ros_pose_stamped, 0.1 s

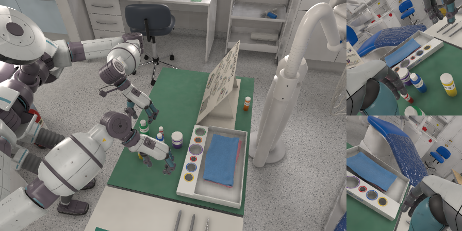R 725 -344 174, -1 0 -100, 97 -23 -1, 45, tips 21 25 153, 30 91 154, 6 91 155. L 628 -65 135, 0 -1 -100, -96 28 0, 53, tips 21 -22 153, 30 -95 155, 6 -95 154. Base. Camera 838 -870 999, -6 69 -73, 100 4 -4
right_pose: {position: {x: 0.7249, y: -0.3441, z: 0.1743}, orientation: {x: -0.783, y: -0.622, z: 0.005, w: 0.001}}
right_gripper: {position: 0.0453}
right_thumb: {thumb_x: 0.0209, thumb_y: 0.0251, thumb_z: 0.1534}
right_index: {index_x: 0.0297, index_y: 0.0909, index_z: 0.1545}
right_middle: {middle_x: 0.0056, middle_y: 0.0906, middle_z: 0.1547}
left_pose: {position: {x: 0.6282, y: -0.0650, z: 0.1349}, orientation: {x: 0.598, y: -0.801, z: 0.003, w: 0.001}}
left_gripper: {position: 0.0532}
left_thumb: {thumb_x: 0.0213, thumb_y: -0.0215, thumb_z: 0.1531}
left_index: {index_x: 0.0300, index_y: -0.0952, index_z: 0.1547}
left_middle: {middle_x: 0.0061, middle_y: -0.0950, middle_z: 0.1543}
base: {forward: 0.0000, left: 0.0000, turn_left: 0.000}

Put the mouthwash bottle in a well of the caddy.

right_pose: {position: {x: 0.7250, y: -0.3440, z: 0.1743}, orientation: {x: -0.783, y: -0.622, z: 0.004, w: 0.001}}
right_gripper: {position: 0.0455}
right_thumb: {thumb_x: 0.0210, thumb_y: 0.0249, thumb_z: 0.1534}
right_index: {index_x: 0.0296, index_y: 0.0905, index_z: 0.1552}
left_pose: {position: {x: 0.6254, y: -0.0678, z: 0.1029}, orientation: {x: 0.626, y: -0.780, z: -0.001, w: 0.001}}
left_gripper: {position: 0.0527}
left_thumb: {thumb_x: 0.0212, thumb_y: -0.0219, thumb_z: 0.1531}
left_index: {index_x: 0.0300, index_y: -0.0949, index_z: 0.1547}
left_middle: {middle_x: 0.0061, middle_y: -0.0954, middle_z: 0.1540}
base: {forward: -0.0001, left: 0.0001, turn_left: 0.000}
